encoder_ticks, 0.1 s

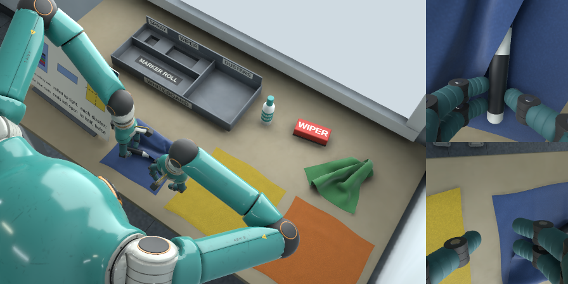R joints 76 48 -53 134 73 -88 4, 337 -32 80, -1 31 -95, 0 95 31, 30, tips 0 -24 145, 12 23 147, -12 23 147. L joints 128 56 -125 127 -96 47 -64, 374 146 20, -1 0 -100, -92 -38 1, 14, tips 0 15 145, 12 -15 146, -12 -16 146. Torso joints 407. Base. Camera -84 -482 1264, 43 30 -85, 61 -79 3
2910,2599,1444,3568,2884,1052,2093,30,0,-24,145,12,23,147,-12,23,147,3500,2685,630,3495,954,2585,1315,14,0,15,145,12,-15,146,-12,-16,146,407,0,0,2048

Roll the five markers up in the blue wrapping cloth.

2910,2599,1444,3568,2884,1051,2093,30,0,-24,145,12,23,147,-12,23,146,3500,2686,629,3490,959,2585,1283,0,0,10,143,12,-11,145,-12,-12,145,407,0,0,2048
